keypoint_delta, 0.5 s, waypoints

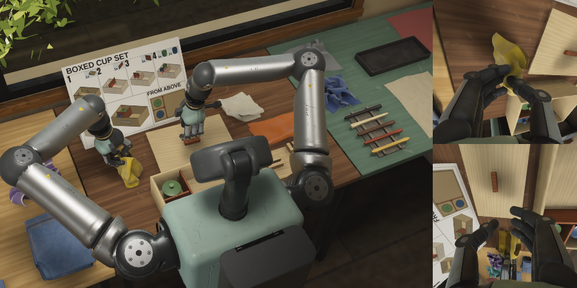R -22 1378 1158, -15 98 12, 41 18 -90, 20, tips 0 -20 145, 23 18 147, 0 18 147, -23 18 146. L -234 1435 1075, 22 97 12, 86 -25 45, 0, tips 0 12 143, 23 1 140, 0 -6 147, -23 0 141. Base. Camera 1554, 4 78 62, 100 -5 0

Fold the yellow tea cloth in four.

R500500500501501496498499504t500500500i500500500m500501500r500500500 L456526478516493510517496511t500495498i500499500m500506497r500500500 B500500500
